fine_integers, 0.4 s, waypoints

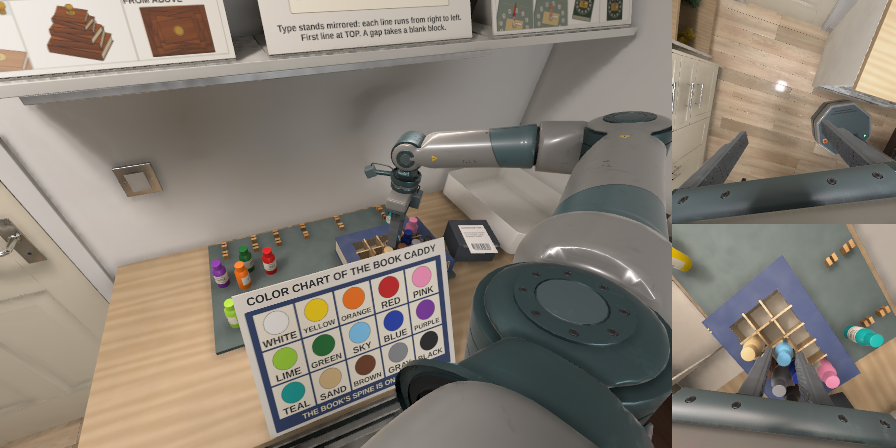R 415 -593 116, 0 0 -100, 34 -94 0, 40. L 436 545 332, 0 0 -100, 0 -100 0, 128. Base. Head -45 42. Camera 112 -60 695, 52 -53 -67, -71 -71 0
41544,-59251,11638,-30926,-5467,40,3977,43560,54497,33234,31411,-4,-28,12800,0,0,0,-7859,7315

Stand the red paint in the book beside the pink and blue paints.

44177,-56007,17093,-30924,-5464,29,3977,43544,54505,33243,31408,-5,-33,12800,-2,-2,4,-7849,7315
